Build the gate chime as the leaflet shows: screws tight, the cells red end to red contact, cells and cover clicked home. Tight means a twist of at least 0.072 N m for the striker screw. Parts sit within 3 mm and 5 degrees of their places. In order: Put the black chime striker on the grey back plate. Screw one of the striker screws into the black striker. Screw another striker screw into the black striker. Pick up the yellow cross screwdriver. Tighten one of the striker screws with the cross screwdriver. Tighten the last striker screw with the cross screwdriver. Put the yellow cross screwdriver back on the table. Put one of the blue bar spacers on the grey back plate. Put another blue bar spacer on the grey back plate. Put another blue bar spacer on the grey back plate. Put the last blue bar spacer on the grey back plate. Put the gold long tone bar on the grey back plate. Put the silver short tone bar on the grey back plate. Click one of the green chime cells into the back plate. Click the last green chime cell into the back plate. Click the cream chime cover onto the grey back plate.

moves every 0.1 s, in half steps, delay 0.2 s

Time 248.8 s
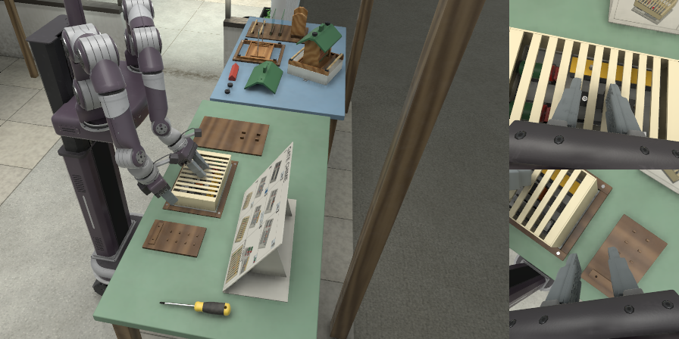C541 R445734481534591525557501418038e409619491 L467751530562578488482499402034e422644565

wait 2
L506522500
L504516501
L501508501
L500496500
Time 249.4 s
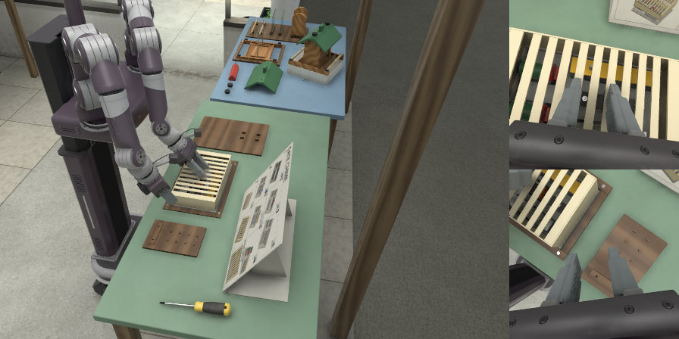C541 R444734481534591525557501418038e409619491 L467751530562578488482499402034e422644565

L499484501499502501500
L499482501
hold
hold
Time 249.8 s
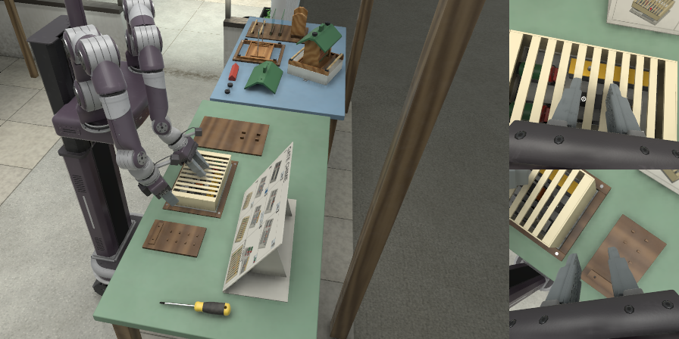C541 R445734480534591525557501418038e409619492 L467749530561578487481499402034e422642566

hold
L500498506500500500490
L501496511
L501494525
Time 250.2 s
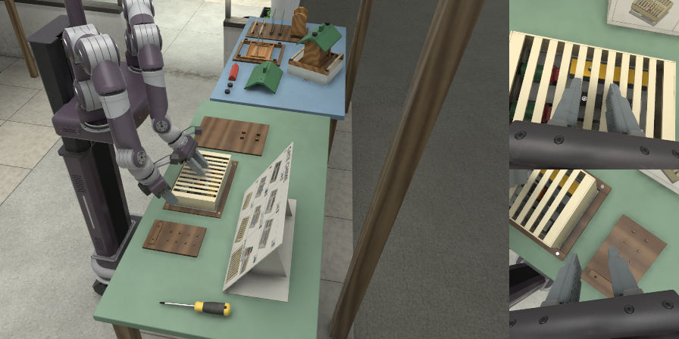C541 R445734480534591525557501418038e409619492 L467749530561578487481499402034e422641566

L503490541
L509482562500498500500
L511478580
L513480596
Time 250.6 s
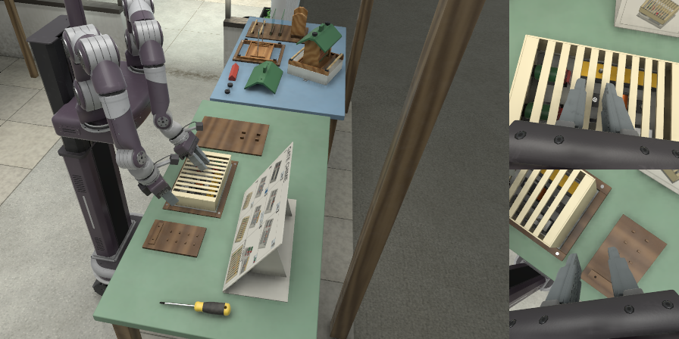C541 R445734480534591525557501418038e409619492 L468747536561579487481499402024e422639570

L513490598
L511514580
L507536555
L503544527e514538494
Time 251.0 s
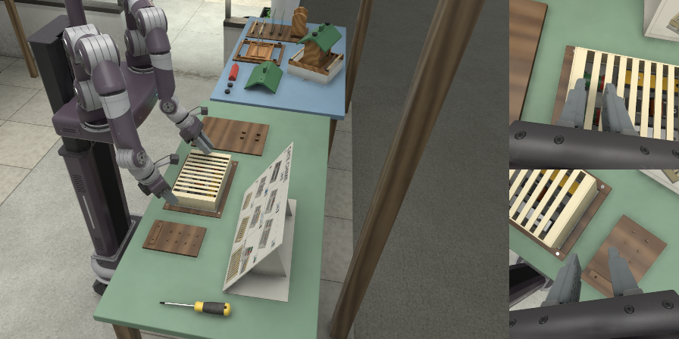C541 R445734481534591525557501418038e409619492 L471744555561579487481498402024e424634582

L499542510e516532477
L499530501e510526482
L499518501
L499510504
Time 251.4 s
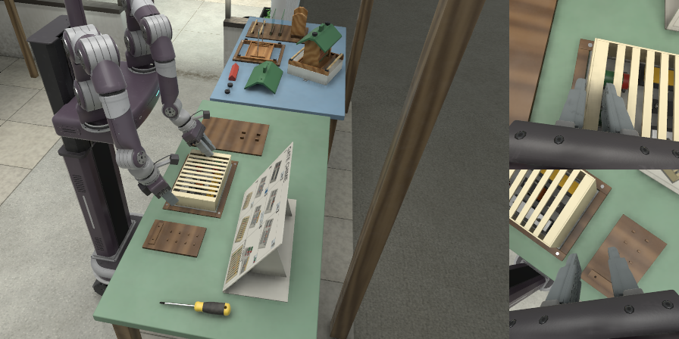C541 R445734480534591525557501418038e409619492 L472753560561579488482499402024e427641582

hold
L499500501
hold
hold
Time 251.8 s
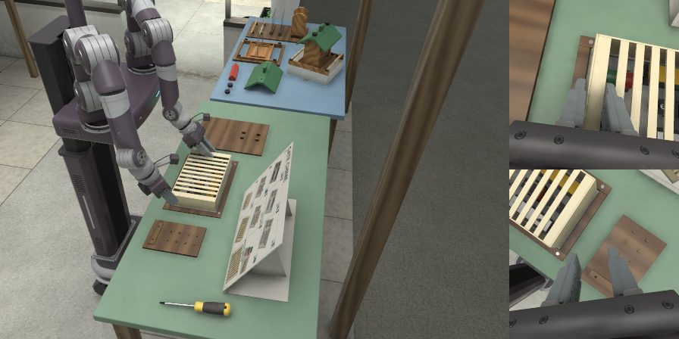C541 R445734481534591525557501418038e409619492 L472755560561578488482499402024e427643582

hold
L500500503500500500497
hold
hold
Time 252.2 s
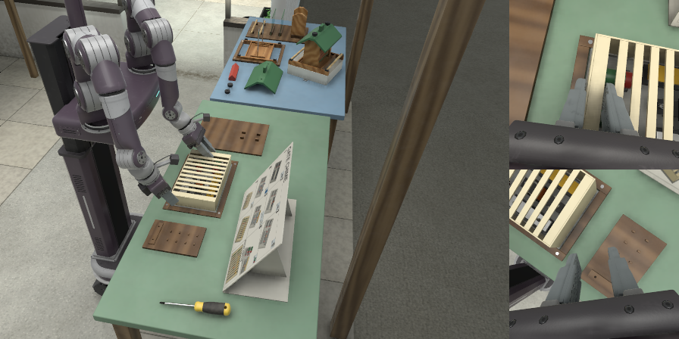C541 R445734480534591525557501418038e409619492 L472755560561578488482499402024e427643582

L499498504500500500497
hold
L497498503500500500496
L499498501500500500509
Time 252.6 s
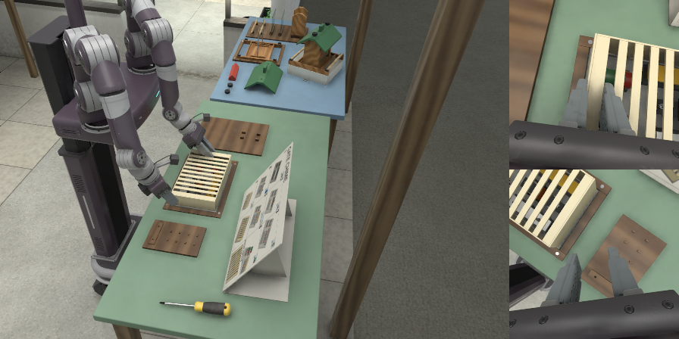C541 R445734480534591525557501418038e409619492 L472755560561579488482499402021e427643582

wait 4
L499496501
L499494501
L499492501499500499509
L499490501
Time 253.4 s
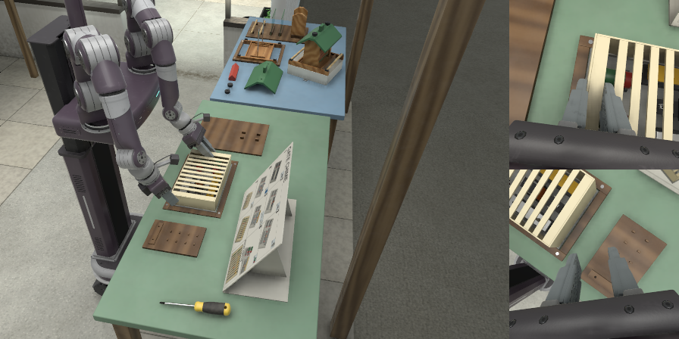C541 R445734480534591525557501418038e409619492 L472755560561579488482499402021e427643582

hold
hold
hold
hold
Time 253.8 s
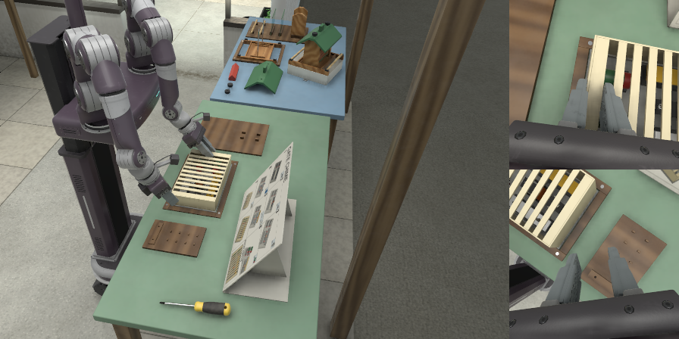C541 R445734480534591525557501418038e409619492 L472754560561578488482499402021e427643582

hold
L497492503500500500510
L497486503500500500503
L497482503
L499484504
L500484503
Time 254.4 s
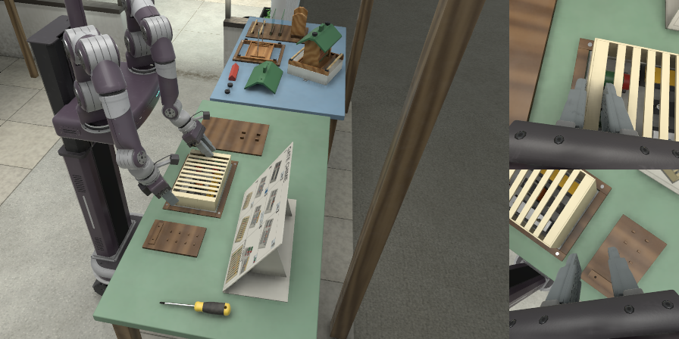C541 R445734480534591525557501418038e409619492 L472753560561578488482499402024e427641582

L500484503
hold
hold
hold
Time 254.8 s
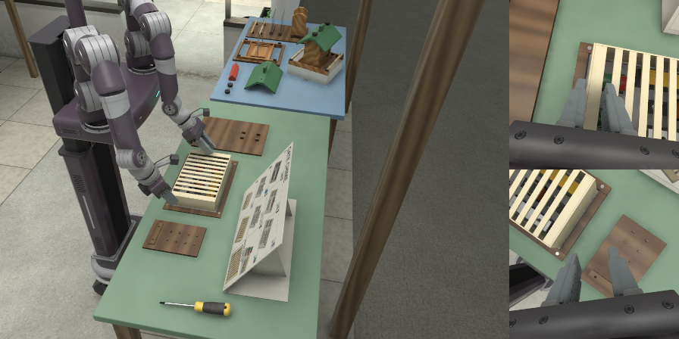C541 R445734480534591525557501418038e409619492 L472749560561578488482499402024e426638583

L499498501
L499498501500500500536
L499496501
L500490503
L499476504
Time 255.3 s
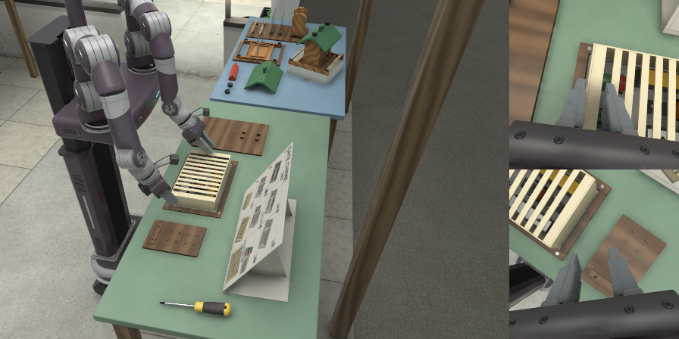C541 R445734480534591525557501418038e409619492 L472749560561578488482499402038e426638583

L502464507500498500500
L514450523500492500500
L528444544500484503500
L545460570500474503500
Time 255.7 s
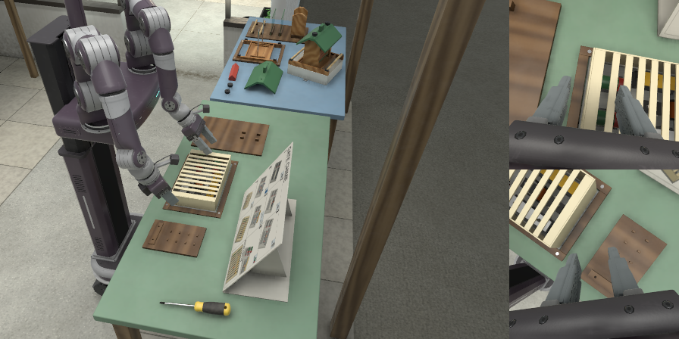C541 R445734480534591525557501418038e409619492 L472745560561578488482499402060e425634585

L557482589500466503500
L562496599500462503500
L562502599500462503500
L558508593502464504500
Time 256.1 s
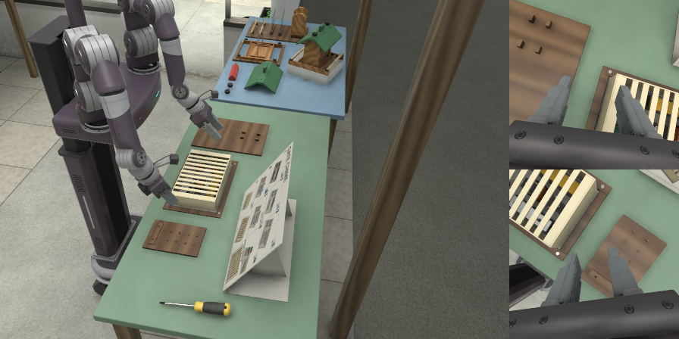C541 R445734481534591525557501418038e409619492 L481737573560580498499498400060e429626592

L552510585503468503500
L543508572501476501500
L534506561500484500500
L526504545500490500500
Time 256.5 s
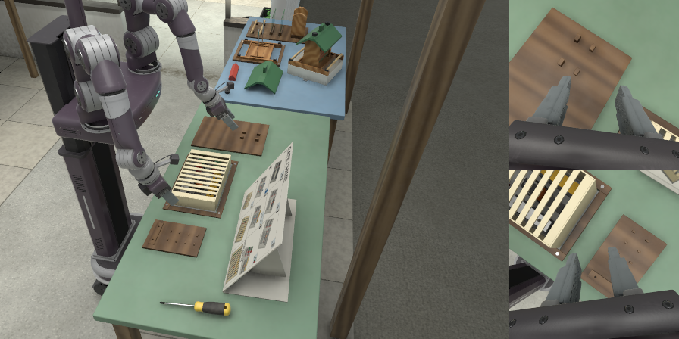C541 R445734481534591525557501418038e409619492 L494738592556582513524499403060e439627598

L517504532501494499500
L509502519
L503502511
hold
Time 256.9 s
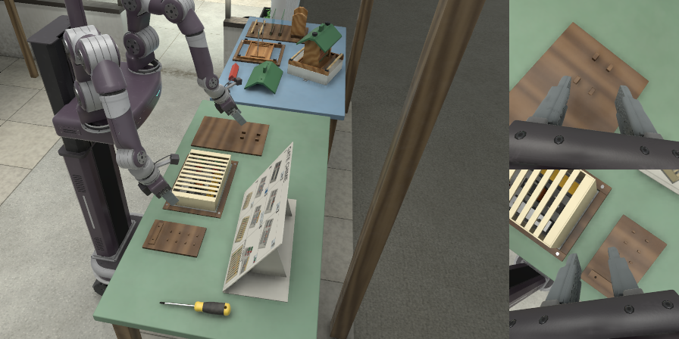C541 R445734481534591525557501418038e409619492 L500739602555582518532499405060e443629603

hold
L499498501
hold
hold
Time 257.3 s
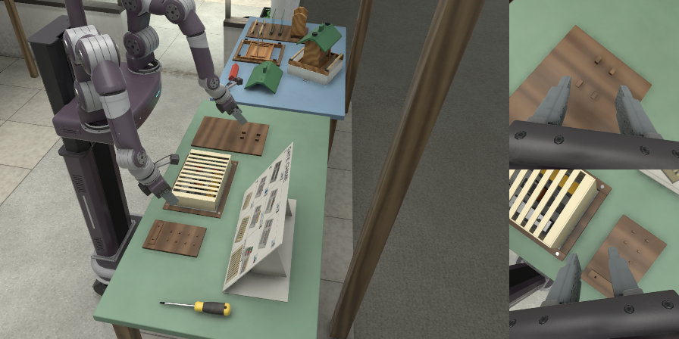C541 R445734481534591525557501418038e409619492 L501740603555582518532499405060e444629603

hold
hold
hold
hold
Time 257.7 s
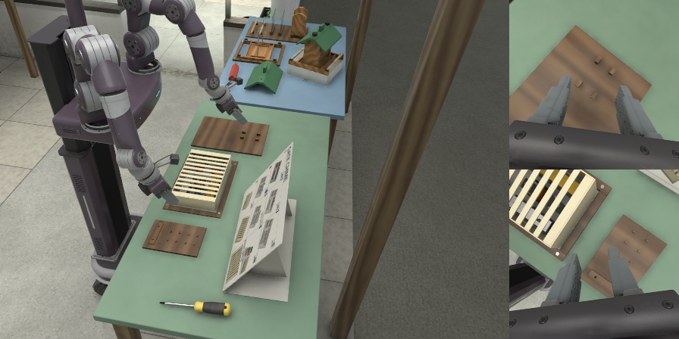C541 R445734481534591525557501418038e409619492 L501740603555581518532499405060e444629603

hold
hold
hold
hold
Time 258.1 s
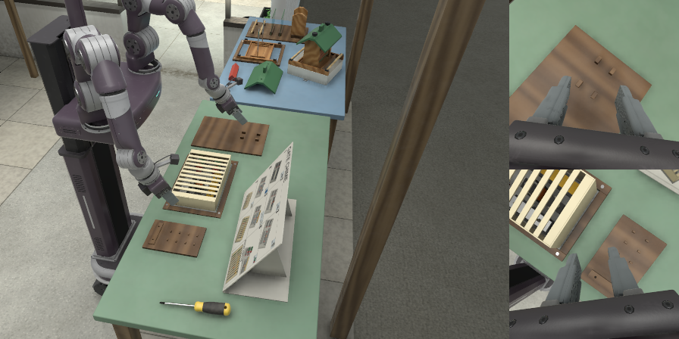C541 R445734481534591525557501418038e409619492 L501740603555581518532499405060e444629603

done
